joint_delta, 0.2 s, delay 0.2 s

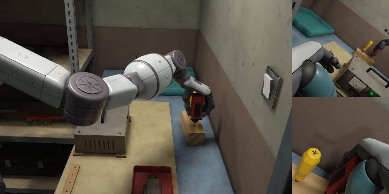R joints 67 45 -58 75 32 -72 64, 853 -438 946, 1 -3 -100, 82 -57 2, 36, tips 18 27 153, 34 82 154, 9 84 155. L joints -12 31 -14 130 52 -30 44, 416 43 931, 9 -92 -39, -100 -9 0, 105, tips 22 5 153, 30 -121 155, 6 -121 154. Torso joints 553. Base. Camera 76 -1203 1549, 50 74 -45, 84 -54 3

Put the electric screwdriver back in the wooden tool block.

R501500500500500499499504t500497499i500503500m500501500 L500500500500500500500499t500500500m500500500 B500500500
